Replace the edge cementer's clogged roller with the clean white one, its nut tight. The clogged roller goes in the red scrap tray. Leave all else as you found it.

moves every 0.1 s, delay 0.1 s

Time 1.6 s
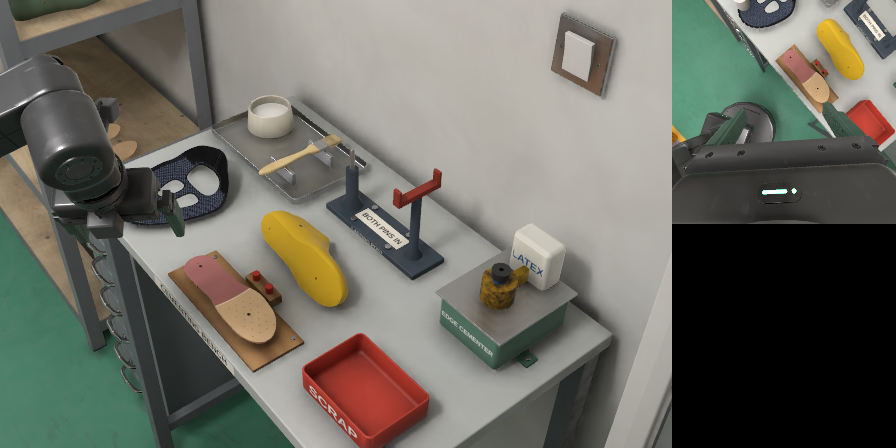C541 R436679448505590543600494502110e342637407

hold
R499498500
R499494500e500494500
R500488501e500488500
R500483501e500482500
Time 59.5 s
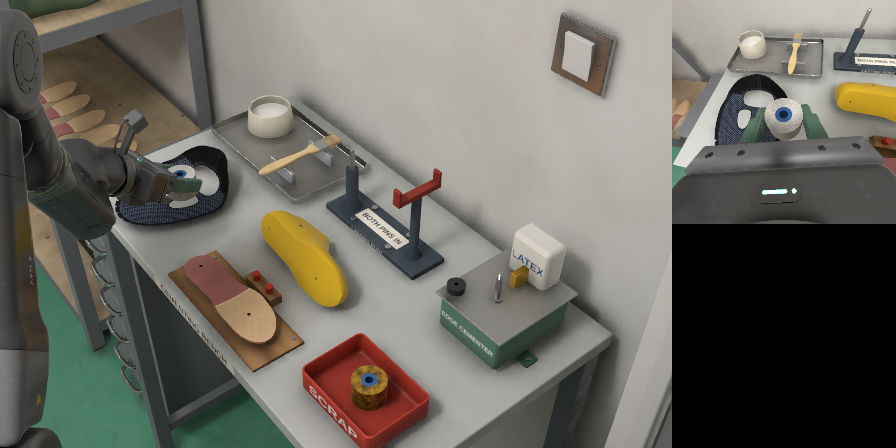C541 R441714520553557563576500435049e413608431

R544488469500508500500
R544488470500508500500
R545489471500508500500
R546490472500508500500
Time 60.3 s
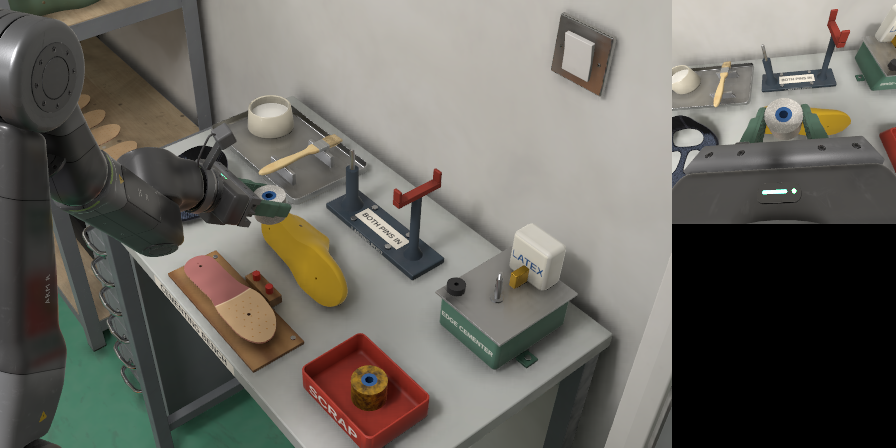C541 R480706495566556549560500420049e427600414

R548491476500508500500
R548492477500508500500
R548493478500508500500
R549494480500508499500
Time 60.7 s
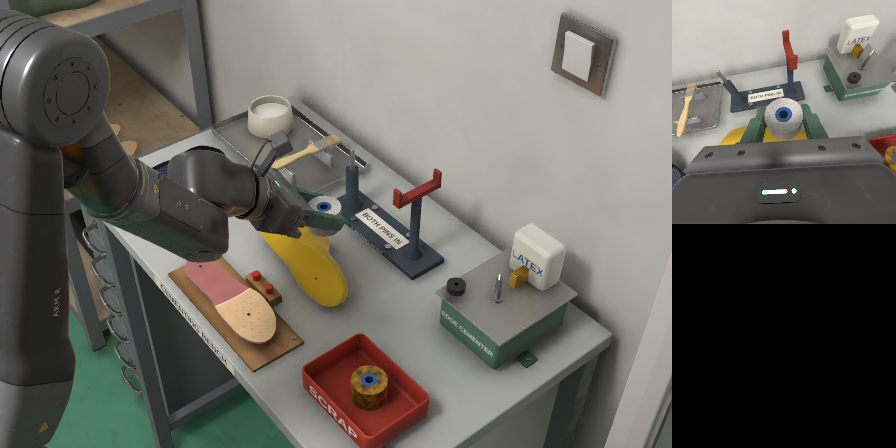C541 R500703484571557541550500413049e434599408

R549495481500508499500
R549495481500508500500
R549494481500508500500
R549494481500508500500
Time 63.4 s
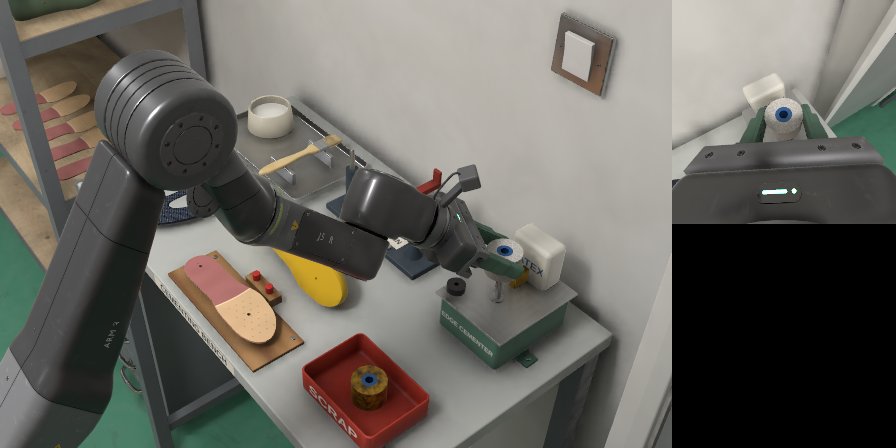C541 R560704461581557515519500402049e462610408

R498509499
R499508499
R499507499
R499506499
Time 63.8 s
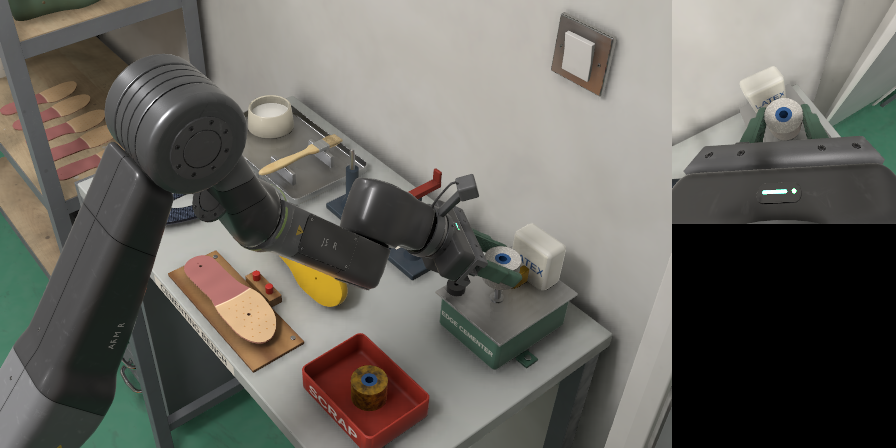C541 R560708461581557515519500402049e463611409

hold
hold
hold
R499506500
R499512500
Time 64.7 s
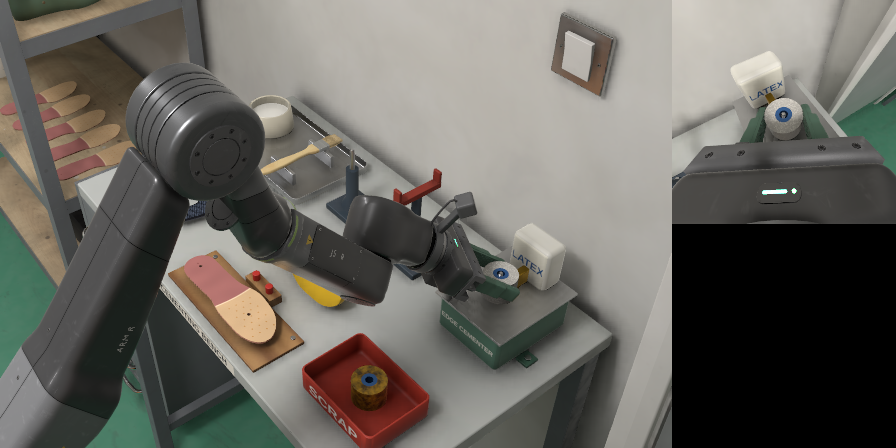C541 R560715461581557515519500402049e468615410

hold
R499501499500500500500
R499499499
hold
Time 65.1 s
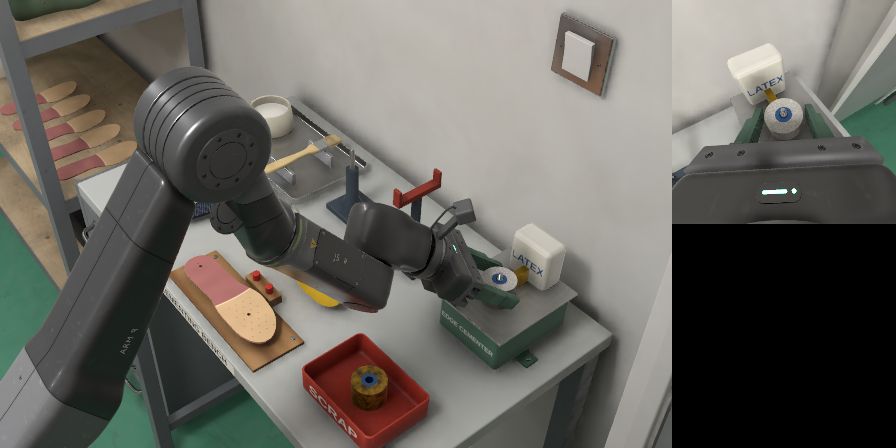C541 R560717461581557516519500402063e469615410

hold
R492491498
R486483497500500501500
R483482497499500505497
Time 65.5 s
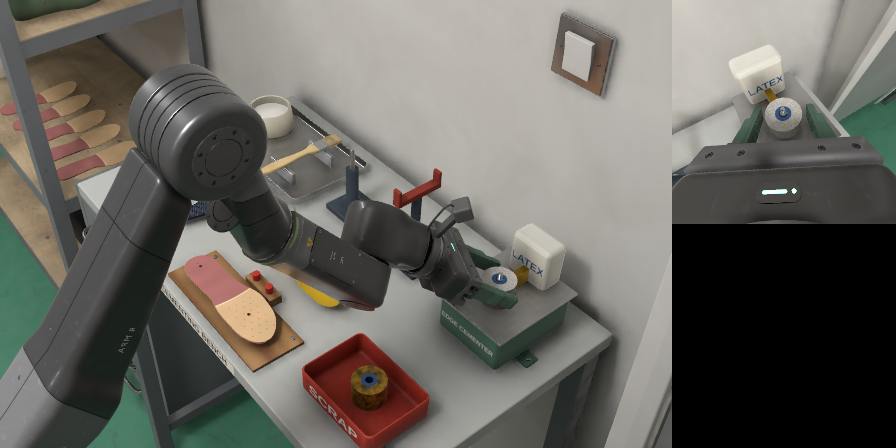C541 R558715460581557516519500402063e468615410

R484486498497500510500
R487491500497500512500
R490495501497500512500
R492498501497501512496
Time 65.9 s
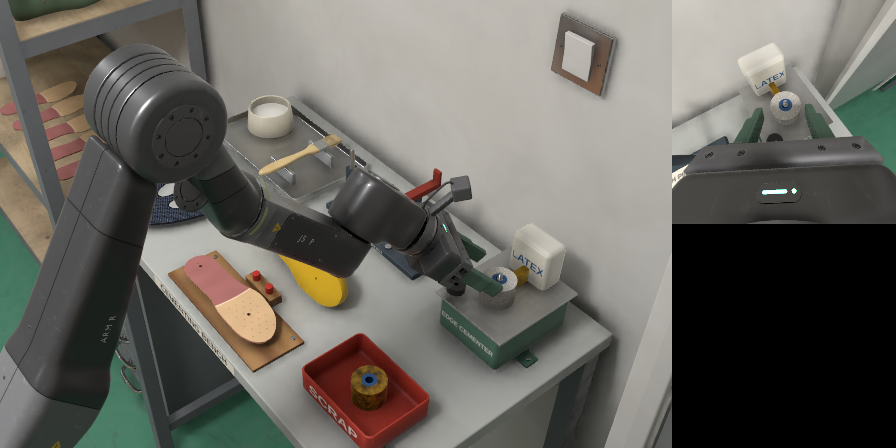C541 R553710460571568514520500402060e459609410

R491500500497501514500
R491500501496500515500
R490501502496500517500
R490501502496500518500
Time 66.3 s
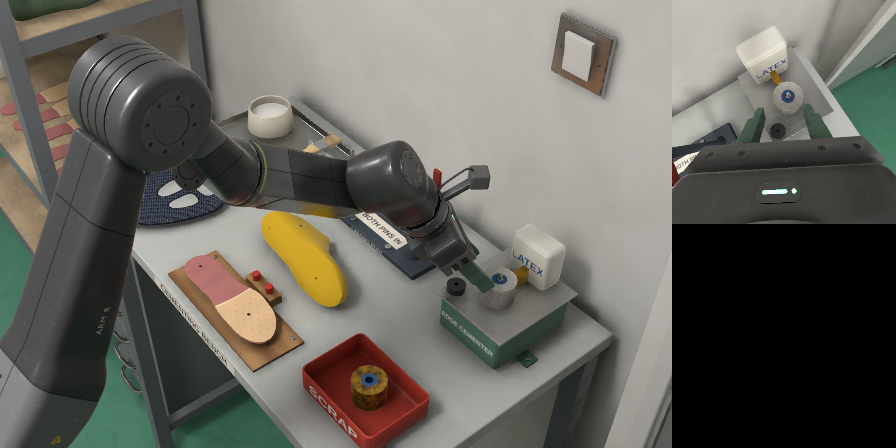C541 R550710461556582511519500402056e455608413

R490501502496500518495
R490501502496500519500
R491501502496500519500
R491502502496500519500
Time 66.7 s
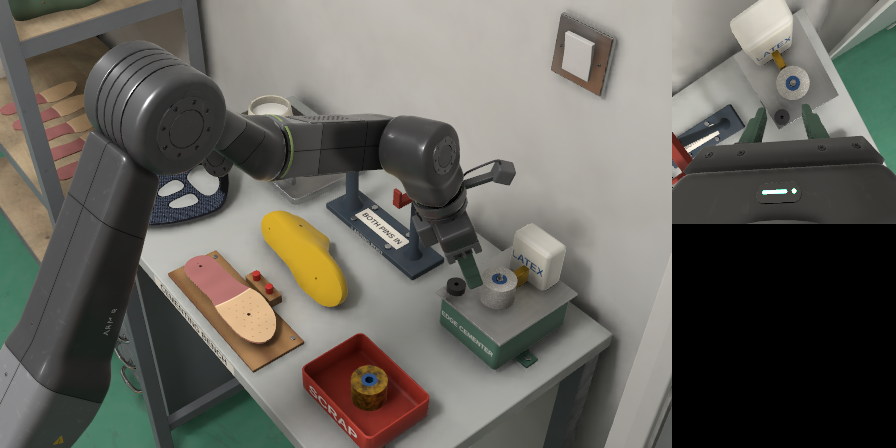C541 R546711463531595507519500402051e458611415

R492503501496500517496
R493504500496500516500
R494504499497500513500
R496504499498500509500
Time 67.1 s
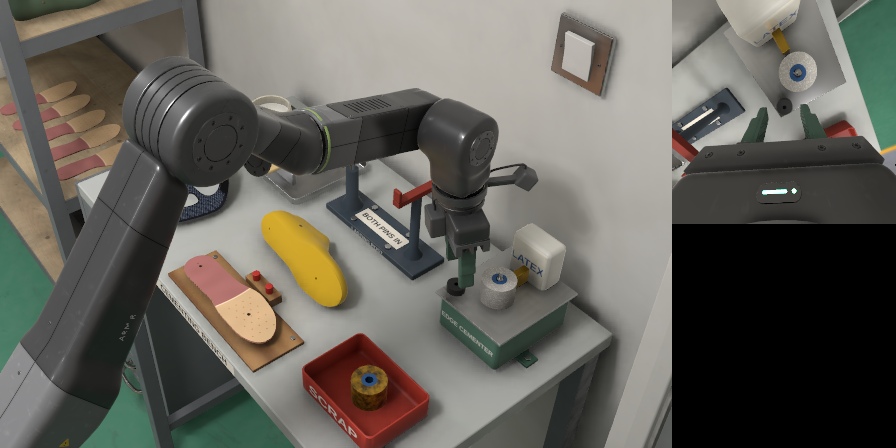C541 R543712463506600501520500402047e465617418

R497502499
R498500499500500501500
hold
hold
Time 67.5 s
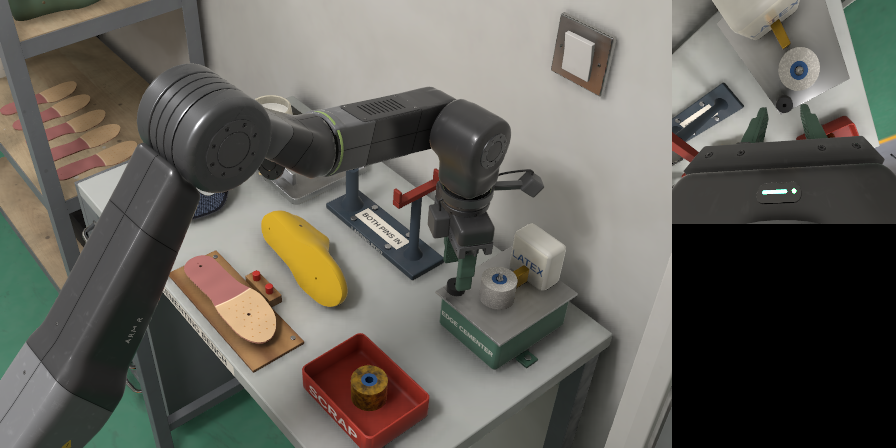C541 R542713463500600501520500402047e468620420

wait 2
R499506499499500500500
R500512499499500500495
R500515500
R499514500500500500493
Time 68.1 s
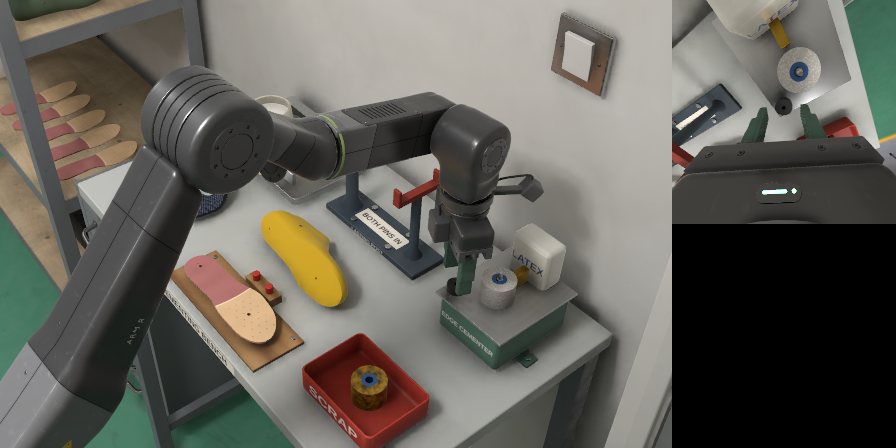C541 R543716463500600500520500402047e469621420

R498512499
R499509499
hold
hold
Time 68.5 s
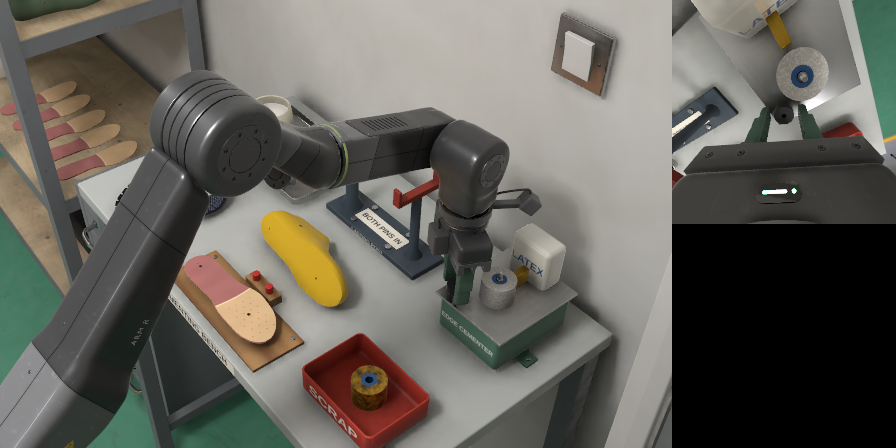C541 R543722463500600499520499402040e470623422

R498499500501500500481
R498499500
hold
hold
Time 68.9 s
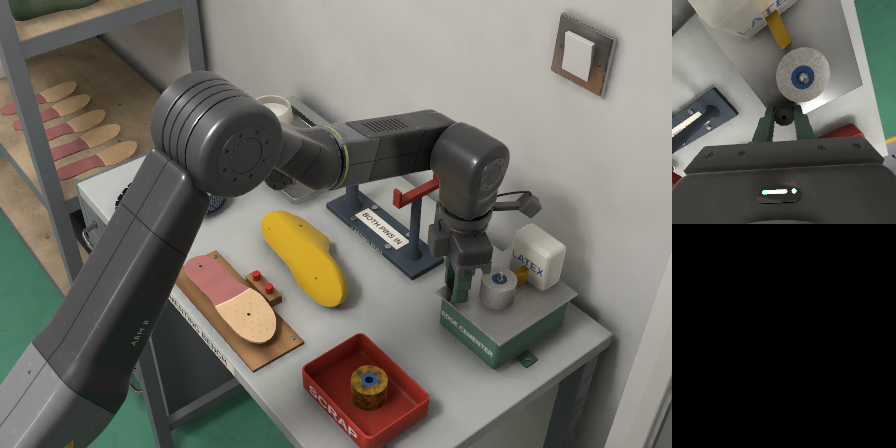C541 R543722463500600500520500402026e470623422

R499499499500500500494
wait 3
R499490500
R499480500
R499469499500499499500
R501465499500498500500
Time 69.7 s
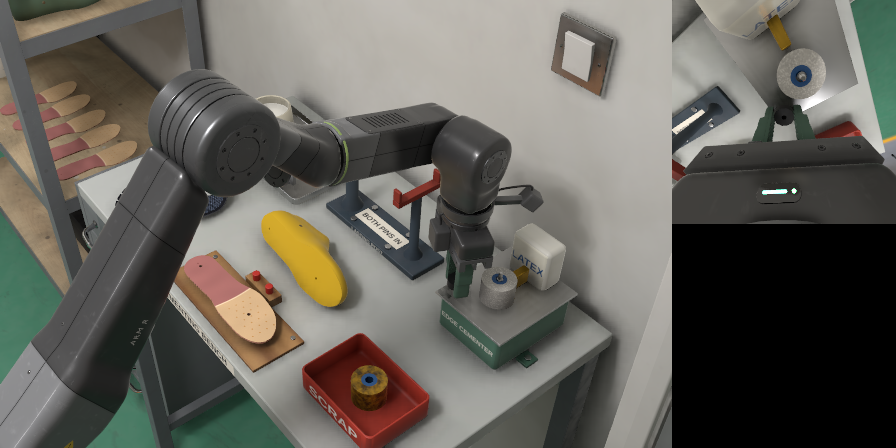C541 R543718463500600500520500402026e469622421

R512470498500498500500
R523481496500497500500
R529491494500497500500
R528497494500498500500
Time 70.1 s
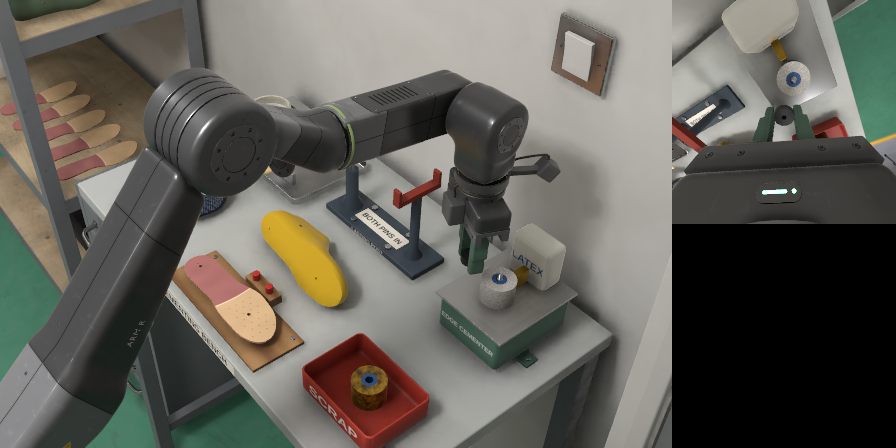C541 R548706462500600500523500403026e470622419

R519504496500498500500
R509507498
R502504499
hold
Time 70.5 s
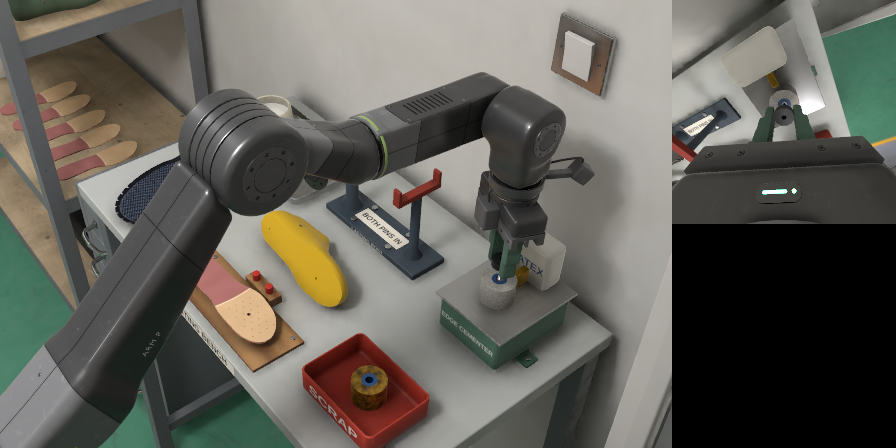C541 R557708460499600500526500403026e476627420

hold
hold
R499503500
R499507499
R499508499
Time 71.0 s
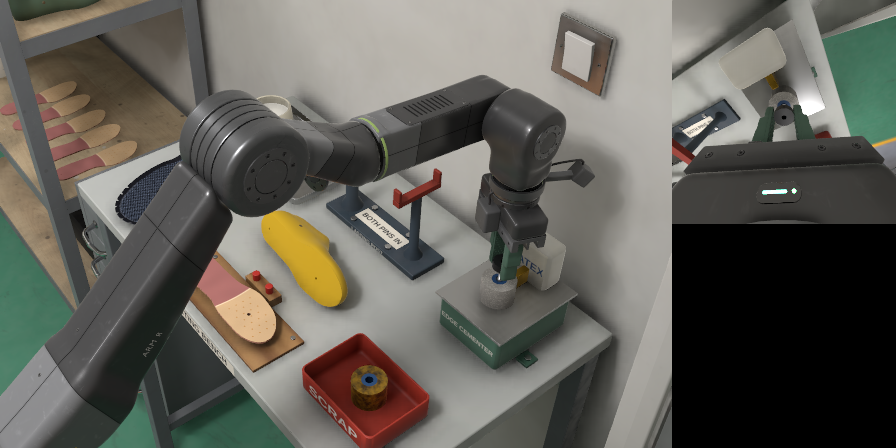C541 R557709460500600500526500403026e477628420

R499506500500500499500
hold
hold
R499501499500522500500
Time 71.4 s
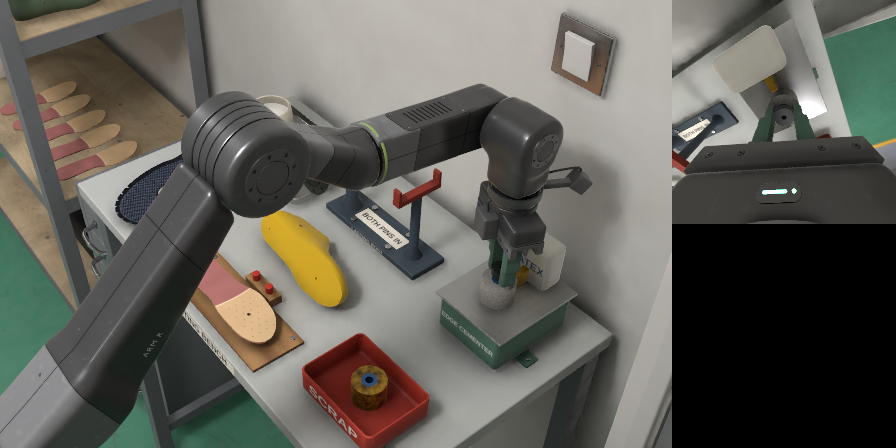C541 R557711460500600500526500403026e477628420

R499501499500544500500
R499501499500553500500
R499501500500555500500
R499501500500557500500
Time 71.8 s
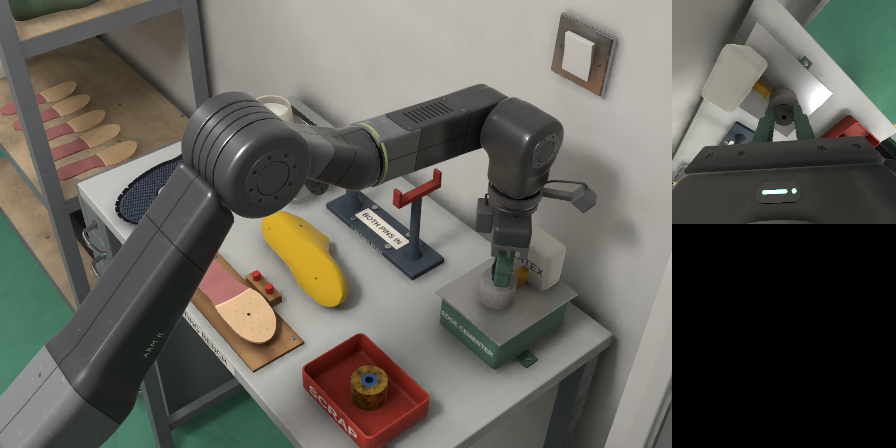C541 R557711460500600500475500403026e477628420

R499501500500557500500
R499501500500557500500
R499501500500557500500
R499501500500556500500
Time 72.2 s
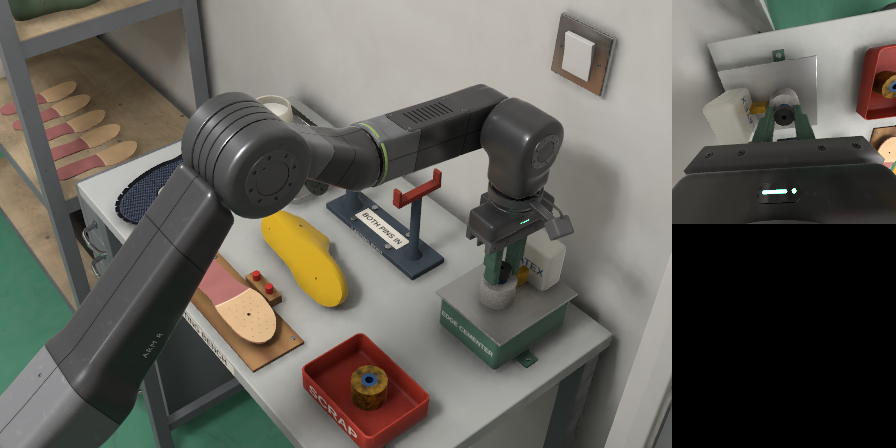C541 R557711460500600500412500453026e477628420

R499501500500556500500
R499501500500557500500
R499501500500557500500
R499501500500557500500
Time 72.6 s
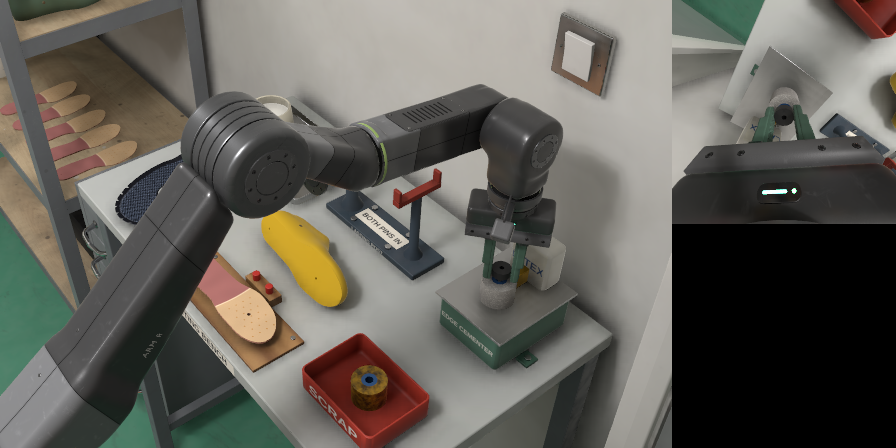C541 R557711460500600500406500534026e477628420

R500501500500557500500
R500501500500557500500
R500501500500556500500
R500501500501556500500
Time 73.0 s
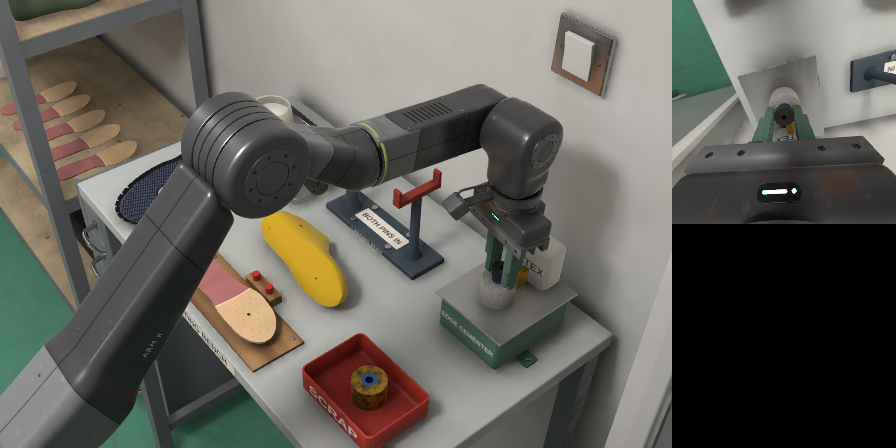C541 R557711460500600500463500593026e477629420

R500501500500557499500
R500501500500557499500
R500501500501557500500
R500501500501557500500
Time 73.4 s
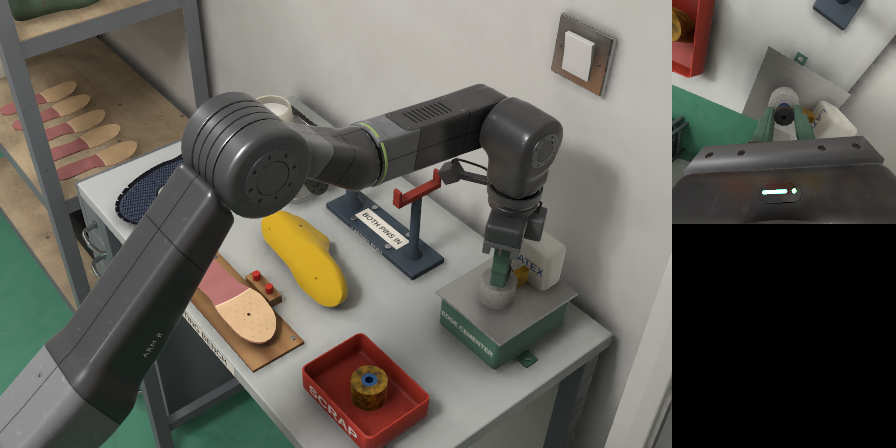C541 R557711460500600500543500590026e477629420

R500501499500557499500
R500501499500556499500
R500501499500556499500
R500501499500557500500
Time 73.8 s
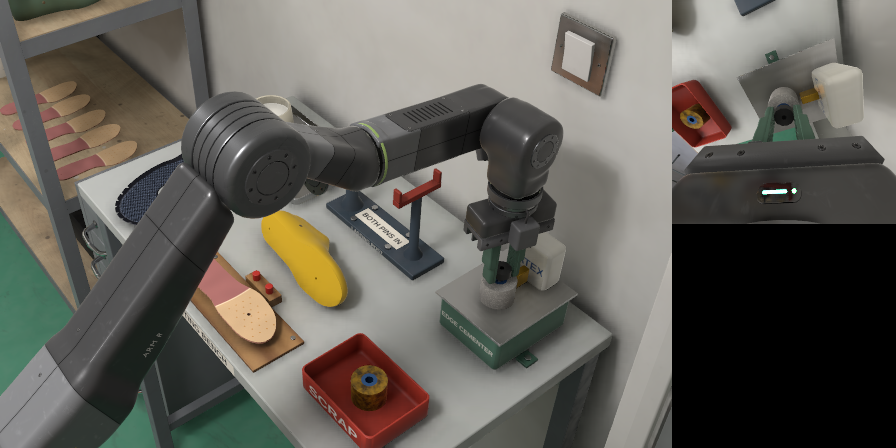C541 R557711460500600500596500528026e477629420

R500501499500554500510
R499501499500540499509
R499501499500523499500
R499500499500510500500
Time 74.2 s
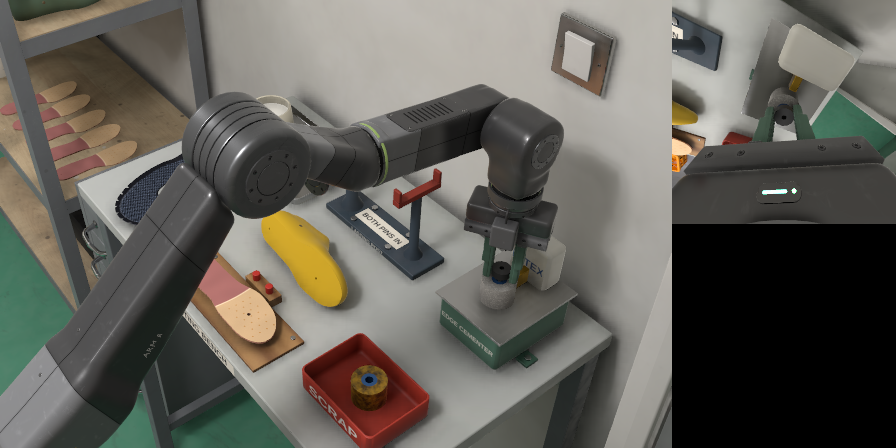C541 R557712460500600500590500457026e477628420

hold
hold
hold
R499499500
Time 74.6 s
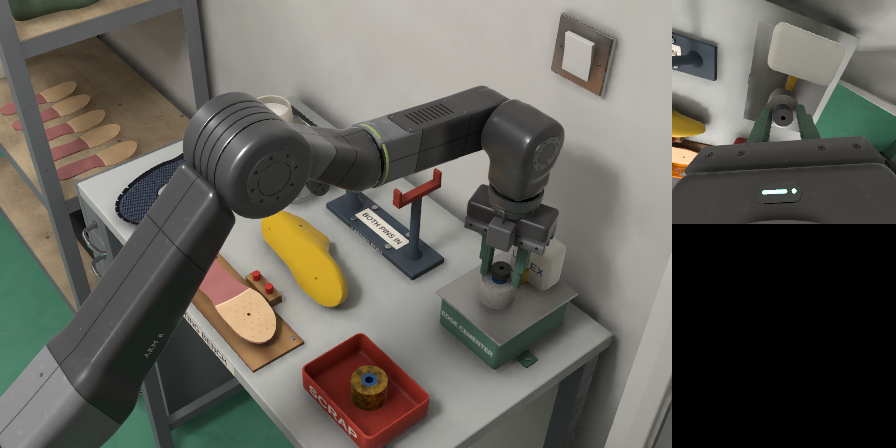C541 R557712460500600500586500449035e477628420

hold
hold
hold
R498499499500479500500
R498499499500456500500
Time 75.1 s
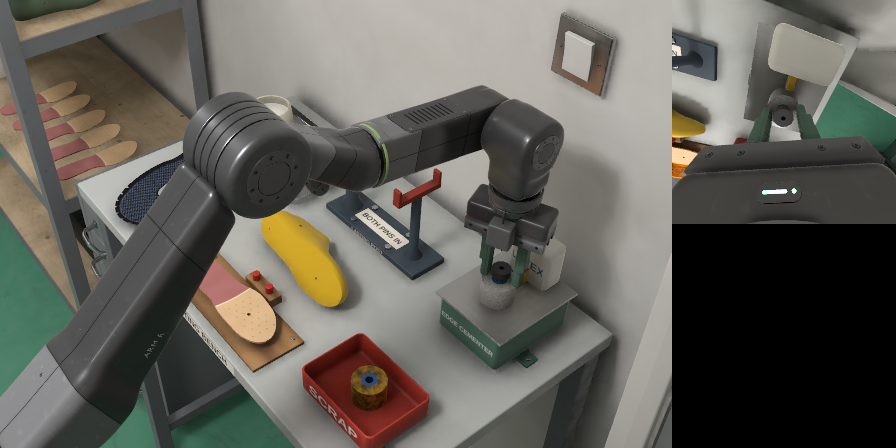C541 R557712460500600500586500449035e477629420

R499499500500446500500
R499499500500445500500
R499499499500445500500
R498498499500444500500
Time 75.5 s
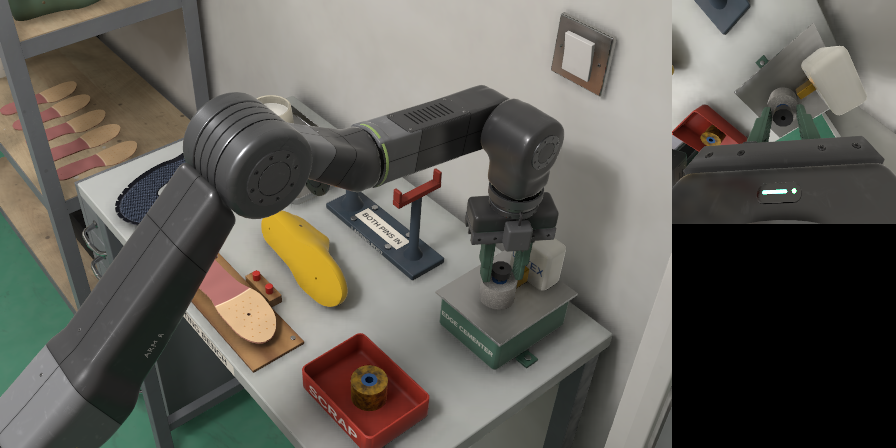C541 R557712460500600500598500519035e477629420

R498498499501444500500
R499499500501444500500
R499499499500444500500
R499499500500444500500
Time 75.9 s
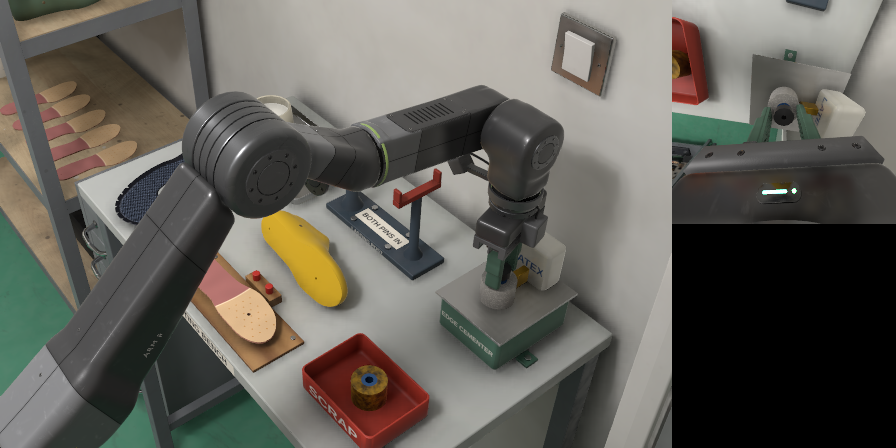C541 R557712460500600501552500586035e477628420

R498499500500444500500
R499499499500444499500
R499499499500444499500
R499499499500444500500
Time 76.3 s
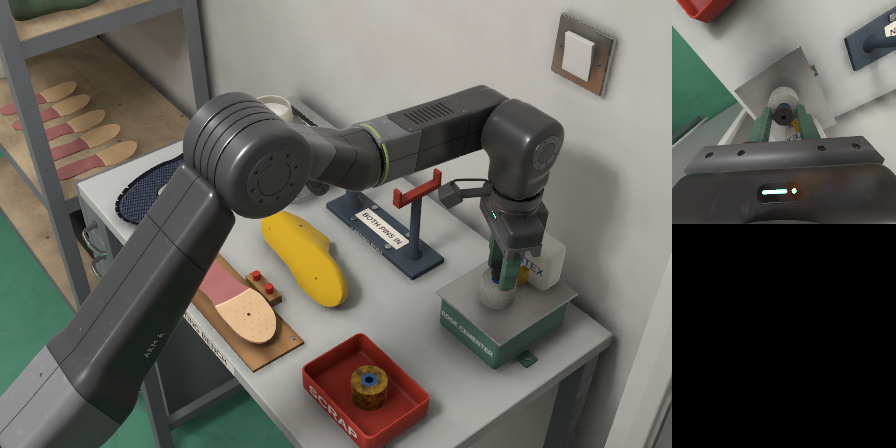C541 R557712460500600500471500596035e477628420

R498499500500444500500
R498499500500445500500
R498498499500445500500
R499499499500444500500
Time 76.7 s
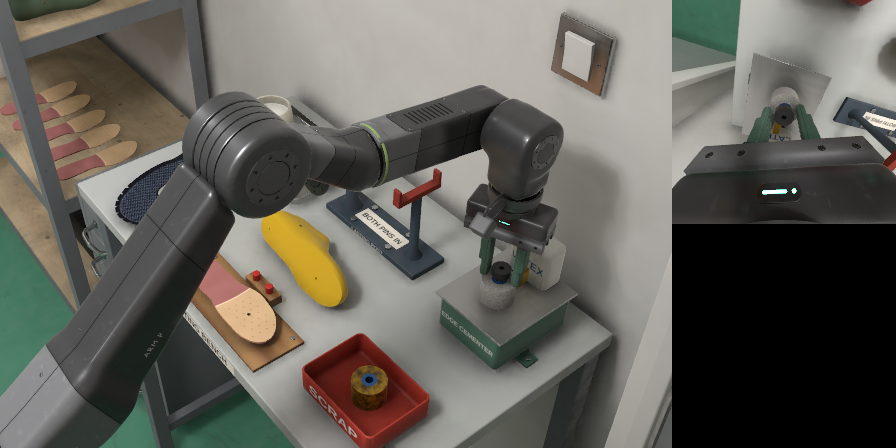C541 R557712460500600500410500543035e477628420

R499499499500444500500
R499499500500444500500
R499499500500444500500
R499499500500444500500
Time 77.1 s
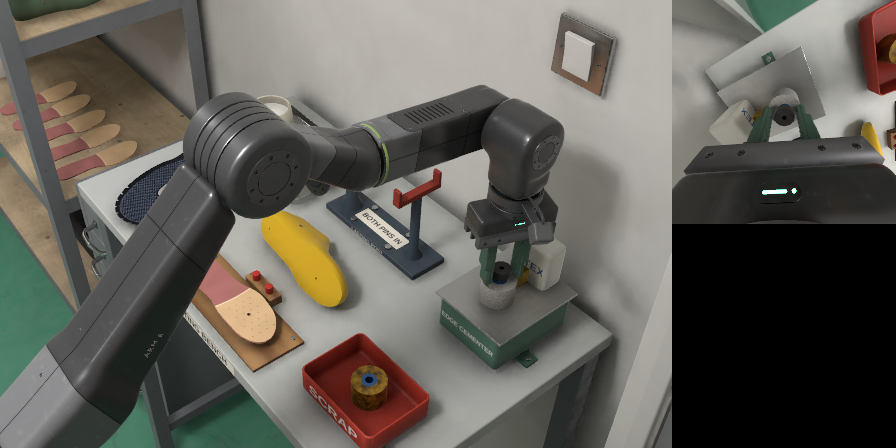C541 R557712460499600500408499462035e477629420

R499499499500444499500
R499499499501444499500
R498498499500444500500
R499498499500447500485
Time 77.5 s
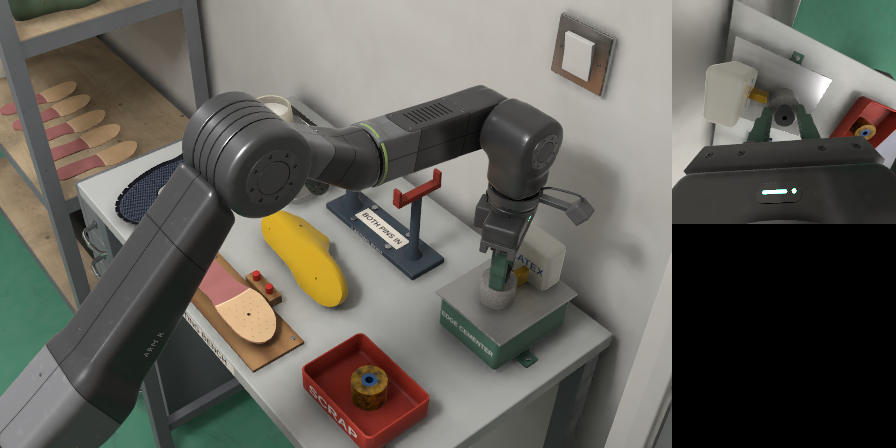C541 R557712460500600500467500406035e477628420

R499499500500462500500
R499499500500478500500
R498499499500490500500
hold
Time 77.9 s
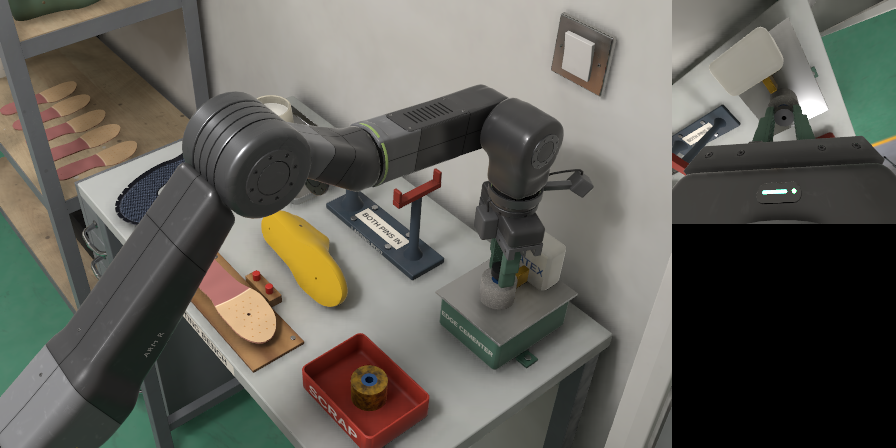C541 R557712460500600500524500403026e477629420

hold
hold
hold
R498499499500522500500
R498499499500545500500
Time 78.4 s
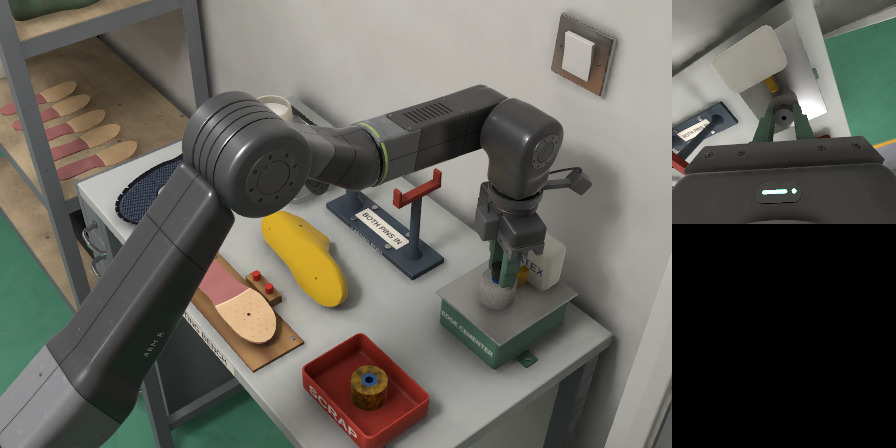C541 R557712460500600500523500403025e477628420

R498499499500555500500
R498499500500556500500
R498499500500556500500
R499499500500556500500
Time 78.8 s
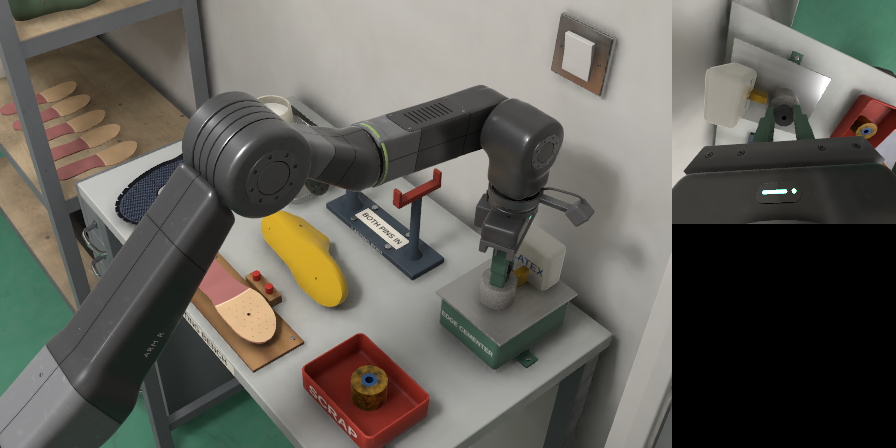C541 R557712460500600500446500416025e477628420

R499499500500556500500
R499499500500556500500
R499499500500556500500
R499499501500556500500
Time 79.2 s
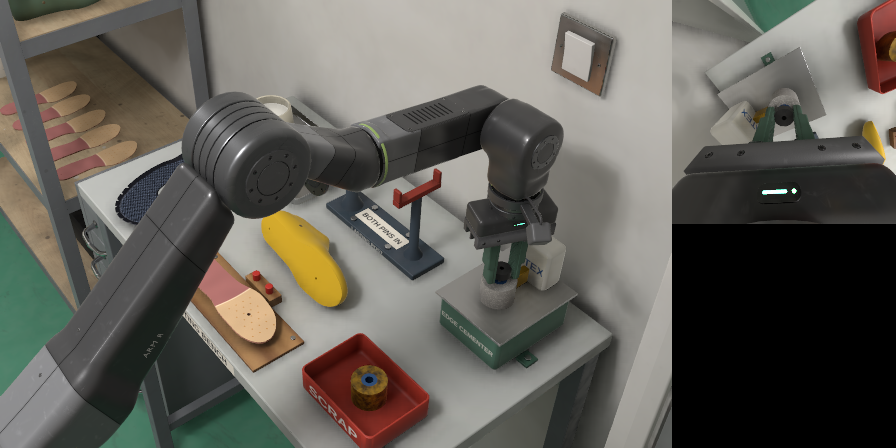C541 R557712460500600500401500484025e477628420

R499499501500556500500
R499499501500556500500
R500499501500556500500
R500499501500556500500
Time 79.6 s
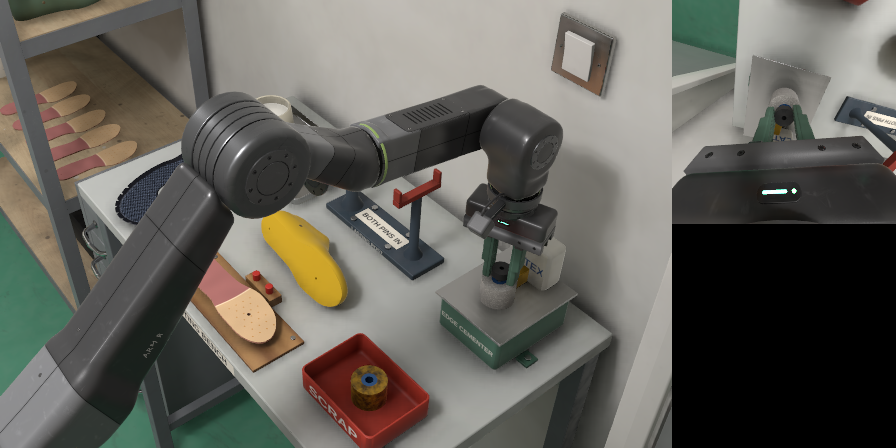C541 R557712460500600500422500563025e477628420

R500499500500556500500
R500499500501556499500
R500499500500556499500
R500499500500556499500
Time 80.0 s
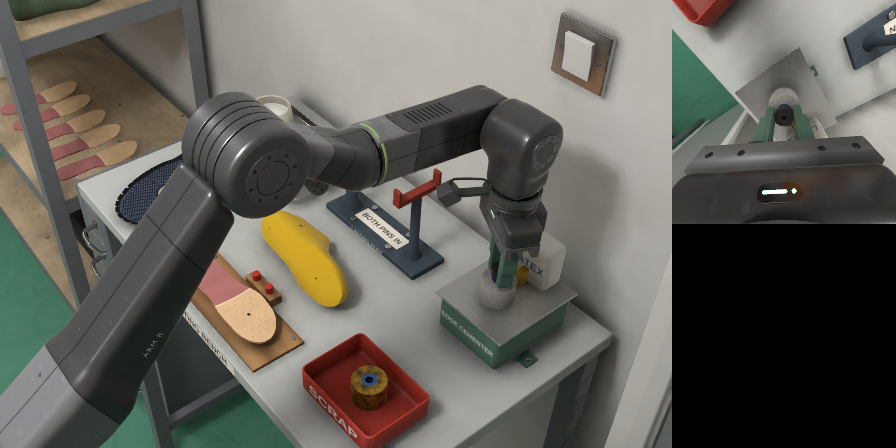C541 R557712460499600500494500600025e477629420

R500499500500556499500
R500499500500556499500
R500499499500556499500
R500499499500556499500
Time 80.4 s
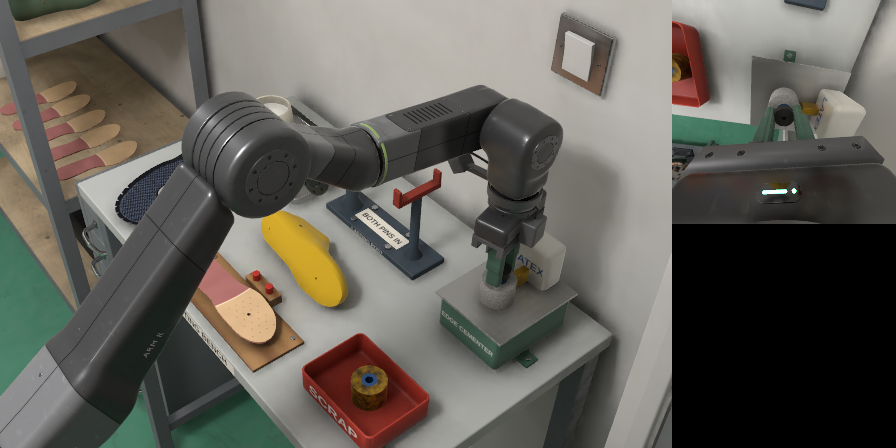C541 R557712460500600500570500571025e477628420

R500499499500556500500
R500499499500556500500
R500499499499556500500
R500499499499553500510
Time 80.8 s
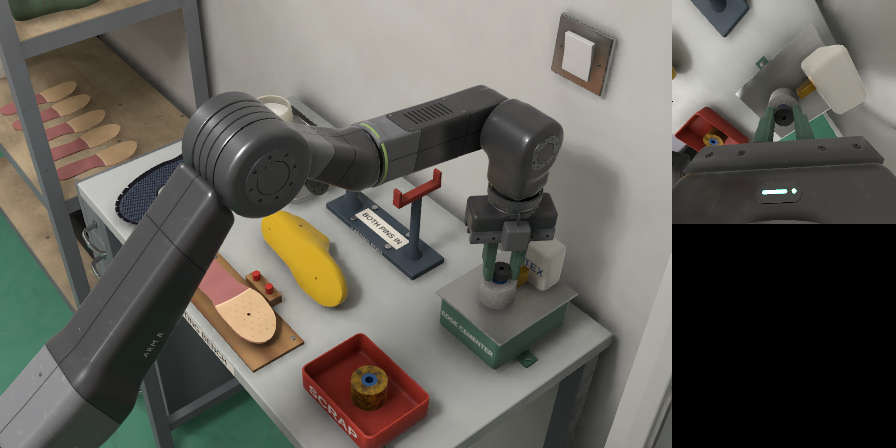C541 R557712461500600500600500496025e477628420

R499499499500538500500
R499499499500522499500
R499499499499510500500
hold
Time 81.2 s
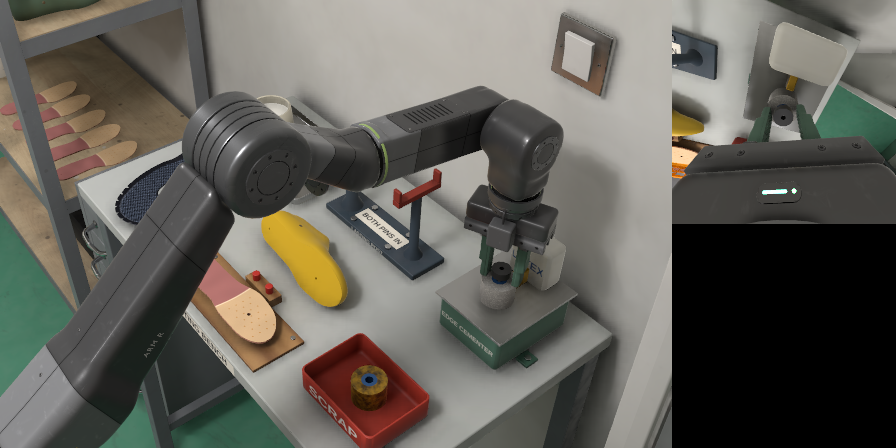C541 R557712460500600500586500449035e477628420

R499499500500500500500
hold
R498499499
hold
hold
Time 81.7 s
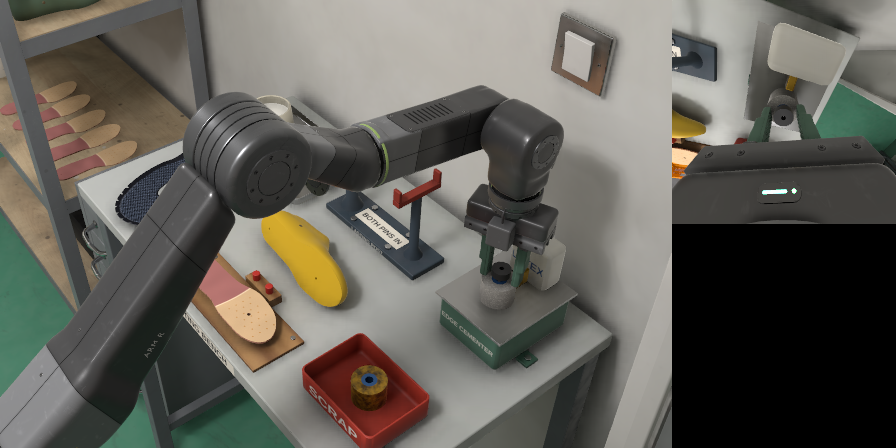C541 R557712460500600500586500448035e477629420

hold
R499499499500478500500
R499499499500456500500
R499499500500447500500
R499499500501445500500
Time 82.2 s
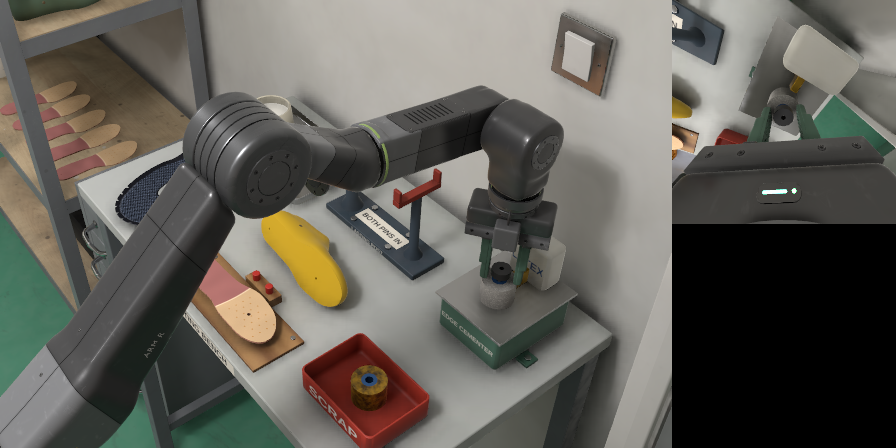C541 R557712460500600500597500478035e477629420

R498499500501444500500
R498498499500444500500
R499498499500444500500
R499499499500444500500
